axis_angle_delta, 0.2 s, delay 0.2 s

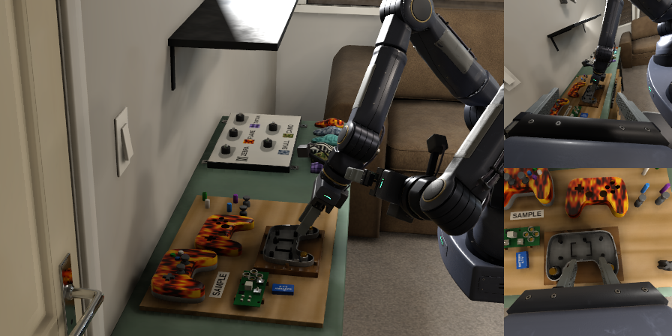R 475 62 900, 47 1 -88, 1 -100 0, 42. L 323 346 1132, 44 -86 -26, -86 -32 -40, 110. Base. Camera 359 1631 1700, 13 -91 -39, -99 -15 1

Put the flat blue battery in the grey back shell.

right position: 1.1 9.1 -0.3; rotation: 0.02 -0.68 0.73 2.5
left position: 0.0 0.0 0.0; rotation: 0.93 -0.35 -0.13 0.1
